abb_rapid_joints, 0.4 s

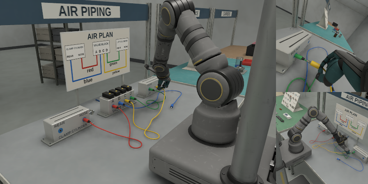R joints 8 35 -28 109 125 -17 -50, 445 -320 69, 33 -5 -94, -17 -99 0, 0, tips 14 29 90, 16 45 91, 6 38 52. Torso joints 589. Base. Camera -101 592 450, 57 -74 -35, -79 -61 1
MoveAbsJ [7.8,35.3,-27.7,109.4,124.6,-17.1,-50.1], vmax, fine, tool0;
g_MoveTo 0.0;
Set_thumb [14.2,29.5,89.7];
Set_index [15.8,44.9,91.2];
Set_middle [5.6,37.7,52.4];
Set_torso [588.7];
Set_base [0.0,0.0,0.0];

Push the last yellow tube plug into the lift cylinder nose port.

MoveAbsJ [36.1,49.0,-10.5,84.8,130.8,-15.7,-74.8], vmax, fine, tool0;
g_MoveTo 0.1;
Set_thumb [16.4,38.5,85.6];
Set_index [17.8,36.1,86.1];
Set_middle [5.6,37.2,53.1];
